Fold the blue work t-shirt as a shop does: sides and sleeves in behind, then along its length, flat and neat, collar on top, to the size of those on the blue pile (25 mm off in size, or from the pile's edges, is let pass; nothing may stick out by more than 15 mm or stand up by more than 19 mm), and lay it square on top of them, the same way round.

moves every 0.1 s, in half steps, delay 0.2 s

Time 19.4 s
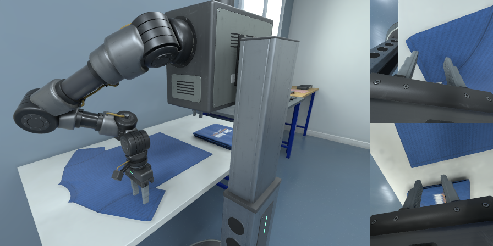C519 R518584505500600500429500571039e534482553 L459621387500600500429500571052e397537377

R526566479e511602503 L508512492
R528566479e512596497 L509512494500500500497
R527566477 L507512496
R525564477 L505512495
R523564478e527588491 L504514493
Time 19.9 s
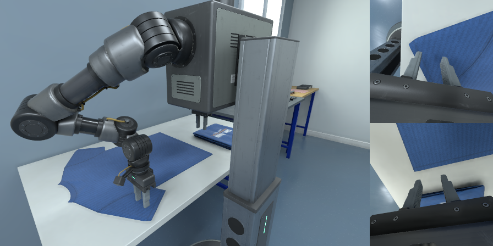C519 R524600500500600500429500571039e535505553 L461624385500600499429500570040e398540372

R520564481e535586491 L505516495
R520566483 L507516496
R516568488 L507514496
R512568489 L505516495
R508560492 L501514498
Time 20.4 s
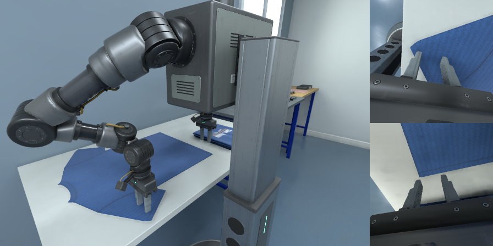C519 R529617495500600500429500571039e542525551 L462628384500600499429500570040e400542366

R507550494 L501512498
R503536497 L502508500
R501526498 L502506500
hold
R500504498
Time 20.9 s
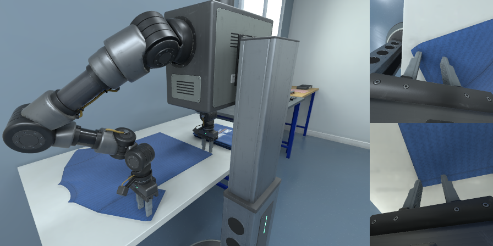C519 R531630494500600500429500571039e547533548 L462631383500600499429500570040e401543362

hold
hold
hold
R502504500 L502504500
R500508500 L502508500
R500508500 L500508500
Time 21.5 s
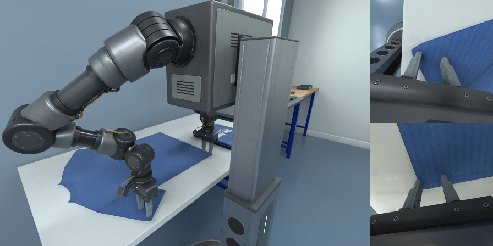C519 R531631493500600500429500571039e548534548 L462631383500600499429500570040e401543362

R500506500 L500506500
R500506500 L500506500
R500506500 L500506500
hold
hold
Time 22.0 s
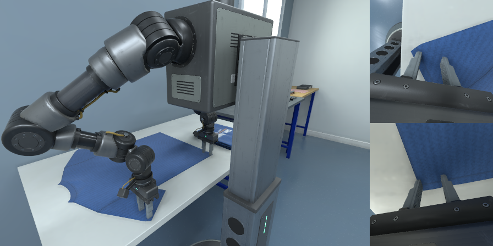C519 R531633493500600500429500571039e549535548 L463633383500600499429500570040e402543360

hold
R499502502500500498495 L498504500500500500494
R497502503500500498490 L497504503500500500490
R495504505 L495504503
R497504503500500500490 L495504505500500500490
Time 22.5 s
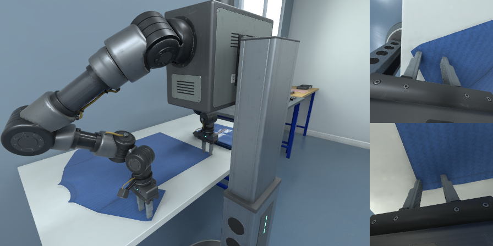C519 R531633494500600500429500571035e548535548 L462633383500600500429500571039e402543360

R497502503 L495504503500500500494
R497502503500500500494 L495504505500500500490
R495504505 L495504505
R497502505498500500495 L495504505500500500495
R495502505 L495504505
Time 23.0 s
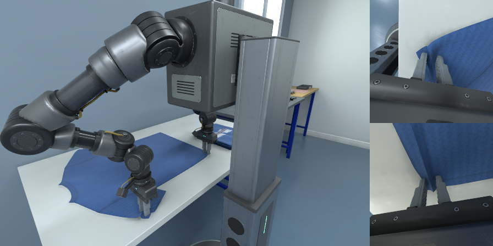C519 R530633494500600501429500571019e548535548 L462633384500600500429500571019e402543360

R497502505500500500495 L495504503500500500495
R495502505 L493504506
R497502503500500498497 L493504504500500500497
R497502505 L493504506
R497504505
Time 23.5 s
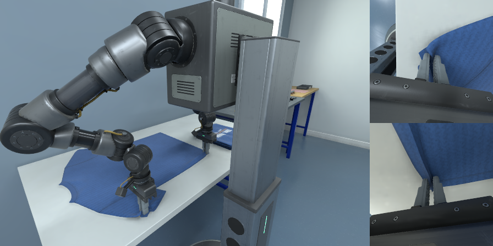C519 R529633495500600500429500571006e548534548 L461633385501600500429501571005e401542360

R495502505 L495504505
R495502505 L495504505
hold
L497504503
hold
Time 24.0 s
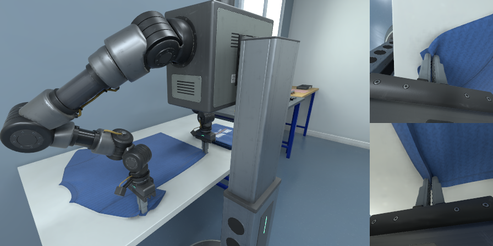C519 R528633496500600500429500571006e548534549 L460633386501600500429501571005e401542361

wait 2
R500500500 L499498502
R500496500 L497490503
R500492500 L499480502
R500490502 L499472502
R500486502498500499500 L497462505495500497500
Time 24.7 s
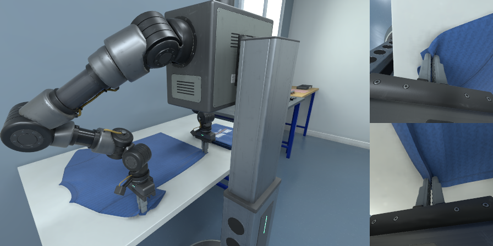C519 R528632496500600500429500571005e548533549 L459632386501600500429501571005e400541363

R499484502497500497500 L492456508492500494500
R495482505495500495500 L487452514489500490500
R495484505494500493500 L483452515486500487500
R493482506494500493500 L478450518484500487500
R492482508494500493500 L477452522484500487500
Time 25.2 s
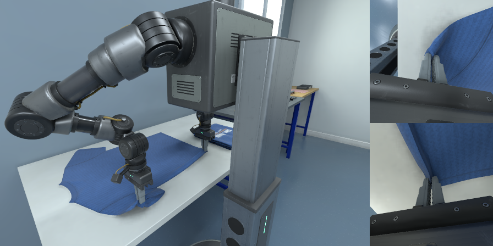C519 R527629497503600497429504571005e547530550 L458621388506600495430508571005e395533374

R492484510492500494500 L474454527484500487500
R492486510492500494500 L470456530486500487500
R490486511492500494500 L467458533486500487500
R488484511494500493500e487476505 L466462535486500487500
R487486514494500493500 L462466538486500487500
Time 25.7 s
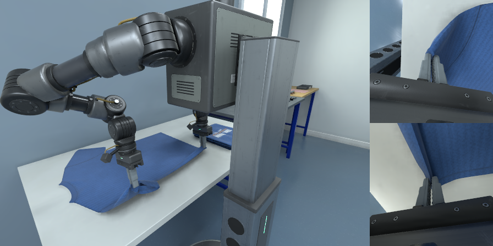C519 R526625499508599491430512570005e546525552 L451609395517597483431524569005e389519380

R487488514494500491500 L459468541486500487500
R487490514494500491500 L457472544491500490500e493458520
R485490514492500494500 L456476546
R485492516492500494500 L454480547
R485492516494500493500 L454482547
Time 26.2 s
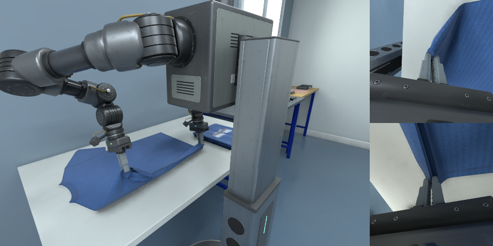C519 R522621502515598486431521569005e543520553 L441601405527593473435538566005e387508384

R485494516494500493500 L452486547
R483496516494500493500 L452492547e500470535
R483498516492500494500 L450498549e502466541
R485498516492500494500 L450500549e504476540
R486500518494500493500 L452504549
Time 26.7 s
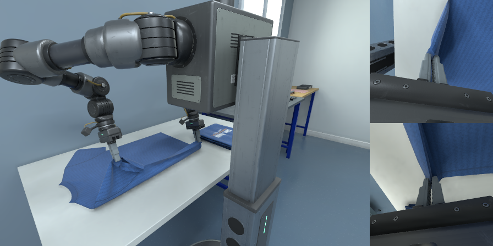C519 R518620507520596480432529568005e541518553 L429598417527593473435538566005e387501391

R485502516494500493500 L454508547
R485504516494500493500 L454514547
R485504514494500493500 L454518547
R485506514494500493500 L457522544
R487508514492500494500 L459526541
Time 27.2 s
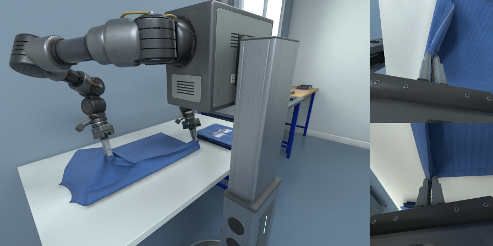C519 R514620511526593474434536566005e537517552 L417600429527593473435538566005e389501400

R489508513492500494500 L460528539
R489510513494500493500 L462532536
R489510513494500493500 L466536535
R490512511494500493500 L469538532500500502500
R492514508494500493500 L472542528
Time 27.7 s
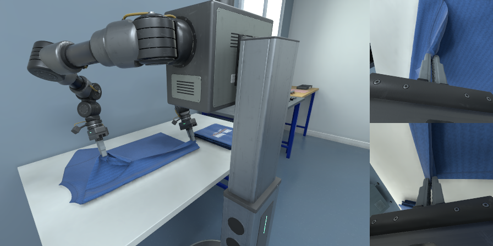C519 R511622514531590469437544564005e532519549 L406607439527592473435538566005e393506411

R493516506494500493500 L475544525
R494516508494500493500 L479546522
R495514505495498495500 L482548519
R495514505495500495500 L487548514
R497516503494500493500 L490546509
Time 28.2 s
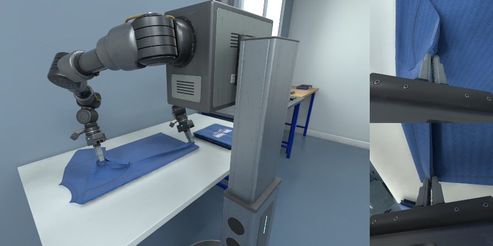C519 R509626516536586464440551561005e526522544 L400618446527593473435538565005e400515421

R499514502495500495500 L493540506
R498510500495500497500 L497534503
R500506500497500497500 L499524502
R500506500 L500516500
hold
